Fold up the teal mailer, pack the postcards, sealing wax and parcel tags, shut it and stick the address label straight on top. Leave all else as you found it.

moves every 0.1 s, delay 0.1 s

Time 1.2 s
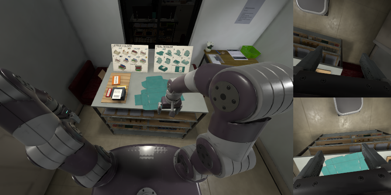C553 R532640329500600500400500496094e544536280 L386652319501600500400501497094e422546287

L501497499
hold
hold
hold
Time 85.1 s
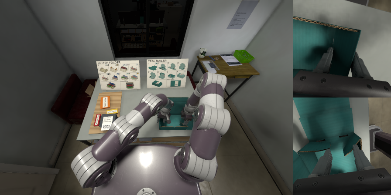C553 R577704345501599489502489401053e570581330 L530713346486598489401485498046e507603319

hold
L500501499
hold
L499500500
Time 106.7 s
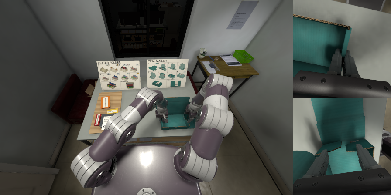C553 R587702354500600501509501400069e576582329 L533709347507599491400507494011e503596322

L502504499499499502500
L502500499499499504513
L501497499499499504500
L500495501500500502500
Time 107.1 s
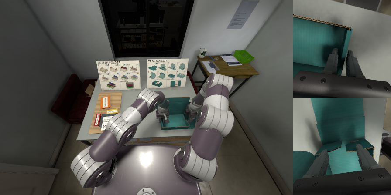C553 R586702353500600500509500400069e576581328 L532709346502599490400501493024e503597320

L500497500500500501500
hold
hold
hold
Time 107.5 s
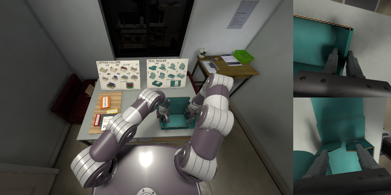C553 R586702353500600500509500400069e576581328 L532708346501599490400500493024e504596320

L500501500500500502504
L501504500500501505513
L502508500499501509500
L502511500499501511504
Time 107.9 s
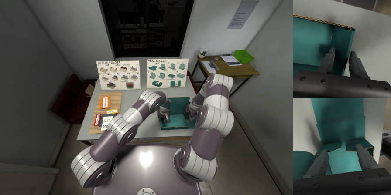C553 R586702353500600501509501400069e576582328 L533709346496599489400495494037e505598320

L500510500500501510500
L498508500500500507497
L496505500500500504500
L495503499500501502488
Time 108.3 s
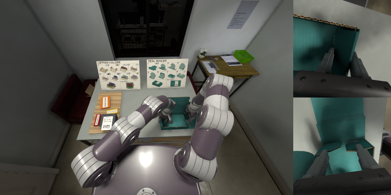C553 R586702353500600501509501400069e575581328 L532713346483598489402482495038e508607318

L495502499
L495502499500500501497
hold
hold
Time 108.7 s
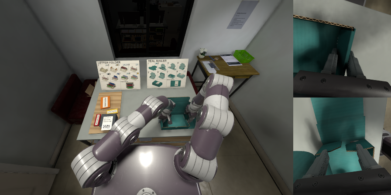C553 R586702353500600501509501400069e576582328 L531714346482598489402481496026e508607318

L499500500500500500474
hold
hold
hold
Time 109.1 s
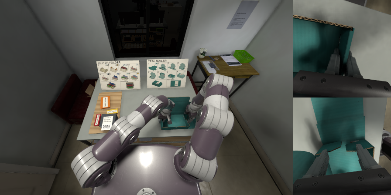C553 R587702353500600501509501400069e576582329 L531713346483598489402483496017e508607319

hold
hold
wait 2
L498502499
L498503499
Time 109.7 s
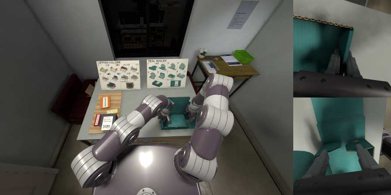C553 R587702353500600501509501400069e576582329 L531713346485598489401484496016e507606319

L498504499
L498505499
L498507499
L498508499
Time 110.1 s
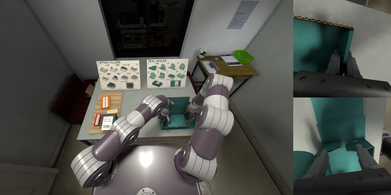C553 R587703353500600501509501400069e576582329 L531714346485598489401485496016e508606319

L498510499
L498511499
L498513499
hold
L498514499
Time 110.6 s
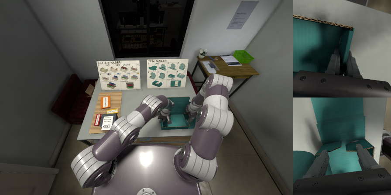C553 R587703354501600501509501400069e576582330 L531714347485598489401485496016e508607320

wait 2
L498514499499500506500
L498513499499500508500
L498513499499500509500
L498513498499500509500
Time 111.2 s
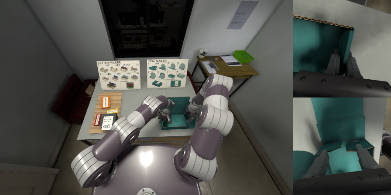C553 R587702354501600501509501400069e576582330 L531714347483598490402482496017e509608319

L498513498
hold
L498513498499500505500
hold
hold
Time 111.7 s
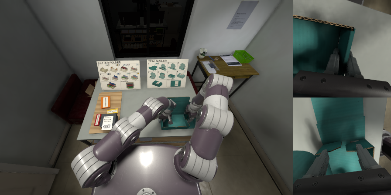C553 R587702354501600501509501400069e576582329 L531714347479597490403478496020e509610319

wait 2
L499511498499500502500
L500509498499500498500
L501505498499499495500
L502501498499499495500
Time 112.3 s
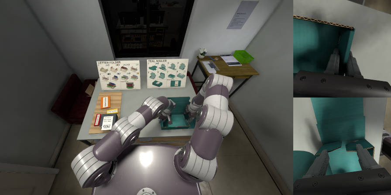C553 R587702354500600501509501400069e576582329 L531714347482598490402482496018e509608319

L502499498499499498504
L502498499499499500510
L502499499
L500500499500500502500
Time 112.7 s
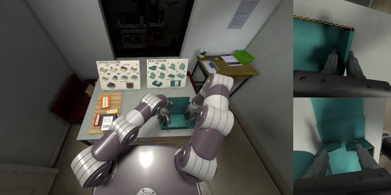C553 R586702353500600500509500400069e576581328 L531713346490599489401489495025e507604319

L499500499
hold
hold
hold
hold
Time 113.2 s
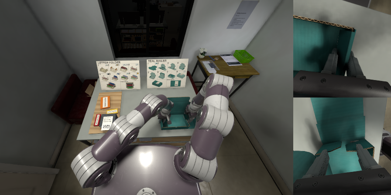C553 R586702353500600500509501400069e576582328 L531713346488599489401488495025e507605319

hold
L499501500
hold
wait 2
L499500500500500497496
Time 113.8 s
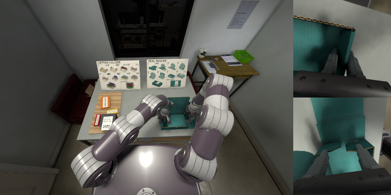C553 R586702353500600501509501400069e576582328 L531714346488599489401488495025e507605319

L498501500500499494475
hold
hold
hold
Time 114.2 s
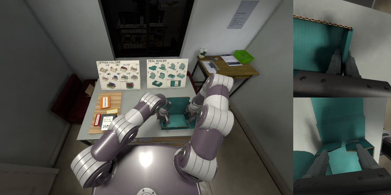C553 R586702353500600501509501400069e576582328 L531714346494599489400494495013e505603320

hold
L498501500
L498503500
L498504500
L498506500
L497508500
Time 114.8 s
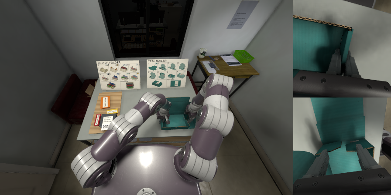C553 R587703353500600501509501400069e576582329 L531714346495599489400494495013e505603320

L497510500
L497511500
L497513500
L497513500500500504500
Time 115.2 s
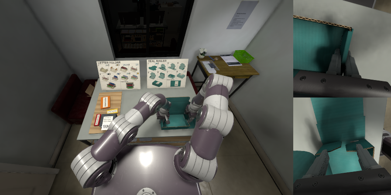C553 R587703354500600501509501400069e576582329 L532714347495599489400495495013e505603321

L496513500500500506500
L496513500500500507500
L496513500499500508500
L496513500499500510500
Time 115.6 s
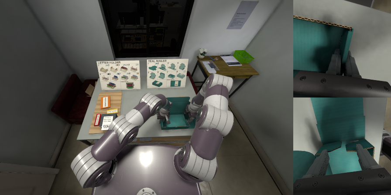C553 R587703354500600501509501400069e576582329 L531714347492599490400492495014e506604321

L496513500499500511500
L496513500499500510500
L496513500499500509500
hold
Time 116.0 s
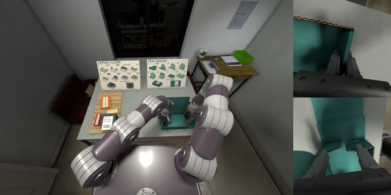C553 R587702354500600501509501400069e576582330 L531714347485598490401484495017e508607320

L497513500499500506500
hold
hold
L498510500499500503510
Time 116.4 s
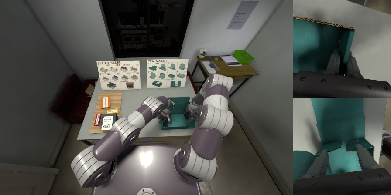C553 R587702354501600501509501400069e576582330 L531714347482598490402482496018e509608319

L499507500499500501507
L500504500499499500500
L501496500500499498500
L500495499
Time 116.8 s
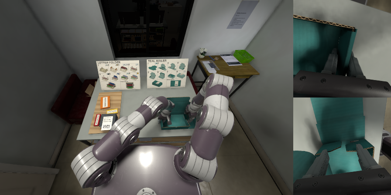C553 R586702353500600500509500400069e575581328 L531716346484598489402483495025e508608318

hold
hold
hold
L500497500500500498500
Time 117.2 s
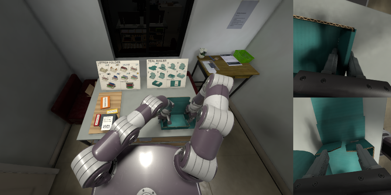C553 R586702353500600500509500400069e575582328 L531715346485598489401484495025e507607319

L500494500500500495500
L500489500500499491500
L501486500501499489496
L501487500501499490500
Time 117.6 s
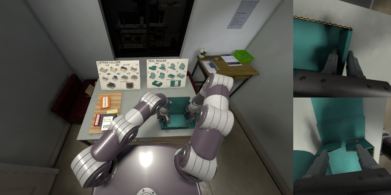C553 R586702353500600500509500400069e575582328 L531711346495599489400494494025e506602319

L500491500500499493500
L500495500500499497500
hold
hold
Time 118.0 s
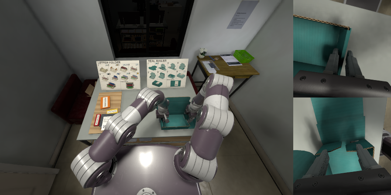C553 R586702353500600501509501400069e575582328 L532708346503599490400502493022e503595320

L499500500500500500478
hold
hold
hold
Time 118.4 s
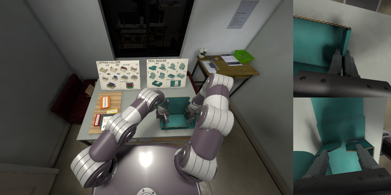C553 R586702353500600501509501400069e575581328 L532709346502599490400502494010e503596320

hold
hold
hold
L499499500500499500500
L499499500500499501500
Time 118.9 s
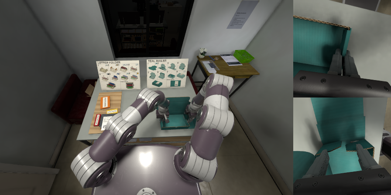C553 R586702353500600501509501400069e575581328 L532709346502599490400501494010e503596320

L499500499500499501500
L499500499500499502500
hold
hold
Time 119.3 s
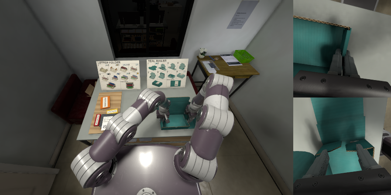C553 R586702353500600501509501400069e575581328 L532709346499600490400498495009e504597320

L499500500500499501500
L499500500499499503500
L499499501499499504500
L499500501499499504500
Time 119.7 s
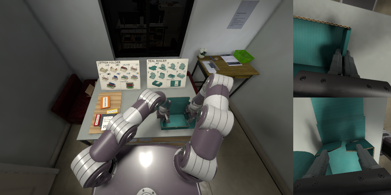C553 R586702353500600501509501400069e575582328 L532709346497599490400496495009e504597319

L499500501499499503500
hold
hold
hold
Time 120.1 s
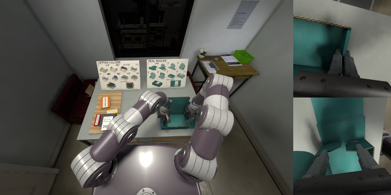C553 R586702353500600501509501400069e575582329 L531709346493599490400493495009e505598319

L499502500
L499503500
L500504500
L500506500
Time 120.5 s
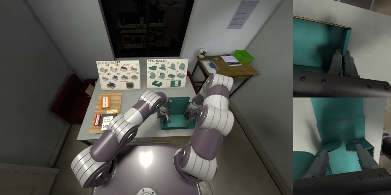C553 R587702353500600501509501400069e576582329 L531709346494599490400493495009e505599319

L500508500
L499510500
L499512500
L499513500
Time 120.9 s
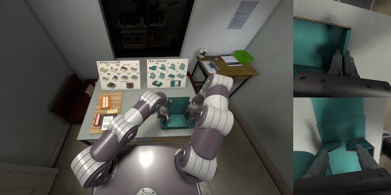C553 R587703354500600501509501400069e576582329 L532709347494599490400493495009e506599320

hold
hold
L499514500500499499500
L500514500500498498500
L500514500500498496500
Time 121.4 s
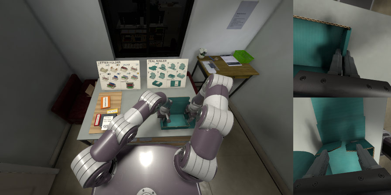C553 R587703354500600501509501400069e576582330 L532709347494599490400494495009e506599320

L500514500500498495500
L500514500500498495500
L500514500499498496500
hold
